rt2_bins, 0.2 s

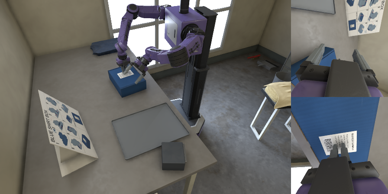R 501 -1 103, -1 0 -100, 97 26 -1, 14. L 483 208 186, 76 26 -59, 64 -19 74, 94. Base. Camera 593 1207 894, -15 -73 -66, -97 24 -5

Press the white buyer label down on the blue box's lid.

0 128 128 125 128 128 128 218 128 128 128 128 128 128 1 128 128 128
